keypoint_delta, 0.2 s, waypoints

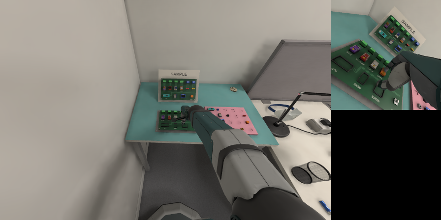R 104 564 414, -5 100 4, 3 -4 100, 20, tips 15 22 124, 15 72 125, 6 43 74. Base. Head 83 49. Camera 606, 0 76 65, 100 0 0

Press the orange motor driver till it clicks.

R500511502500499486500502496t500500500i500500500m500500500 B500500500 E500500
